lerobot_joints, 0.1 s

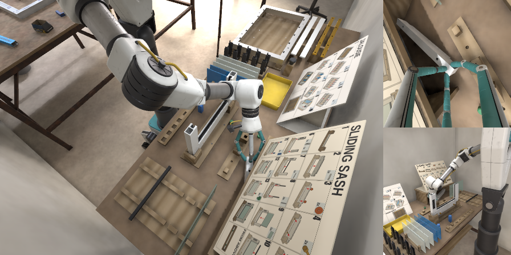R joints 74 24 -121 87 45 -74 -26, 638 -205 856, 35 -42 -84, -27 81 -52, 16, tips 0 -6 195, 19 6 199, -14 8 198. Torso joints 529. Base. Camera 610 -532 1590, -31 40 -86, 86 51 -7
{"j1.pos": 73.6, "j2.pos": 24.5, "j3.pos": -121.2, "j4.pos": 87.4, "j5.pos": 44.6, "j6.pos": -74.5, "j7.pos": -25.6, "grip.pos": 9, "thumb_x.pos": 0.0, "thumb_y.pos": -6.5, "thumb_z.pos": 195.1, "index_x.pos": 19.0, "index_y.pos": 5.9, "index_z.pos": 198.9, "middle_x.pos": -14.4, "middle_y.pos": 7.7, "middle_z.pos": 198.2, "t1.pos": 529.2, "forward.pos": 0.0, "left.pos": 0.0, "turn_left.pos": 0.0}

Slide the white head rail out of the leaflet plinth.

{"j1.pos": 73.4, "j2.pos": 24.7, "j3.pos": -120.7, "j4.pos": 87.4, "j5.pos": 45.4, "j6.pos": -75.3, "j7.pos": -24.6, "grip.pos": 1, "thumb_x.pos": 1.0, "thumb_y.pos": -6.5, "thumb_z.pos": 195.1, "index_x.pos": -10.0, "index_y.pos": 3.9, "index_z.pos": 188.9, "middle_x.pos": 10.2, "middle_y.pos": -1.2, "middle_z.pos": 188.2, "t1.pos": 529.2, "forward.pos": -0.1, "left.pos": -0.1, "turn_left.pos": 0.0}
